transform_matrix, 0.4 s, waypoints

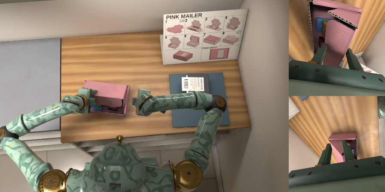R 415 -93 1066, 37 10 -92, -92 19 -34, 30. L 466 126 1002, 40 -34 -85, 86 -19 47, 54. Base. Camera 31 -75 2306, 31 -3 -95, -8 -100 1
right matrix: -0.141 -0.920 0.366 0.415 -0.976 0.191 0.103 -0.093 -0.165 -0.343 -0.925 1.066; gripper: 0.030
left matrix: 0.318 0.861 0.396 0.466 0.923 -0.186 -0.336 0.126 -0.216 0.472 -0.855 1.002; gripper: 0.054
base: 0.000 0.000 0.000

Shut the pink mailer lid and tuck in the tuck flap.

right matrix: -0.145 -0.921 0.362 0.415 -0.976 0.193 0.100 -0.093 -0.162 -0.339 -0.927 1.065
left matrix: 0.327 0.841 0.432 0.464 0.921 -0.180 -0.346 0.127 -0.213 0.511 -0.833 0.997; gripper: 0.053
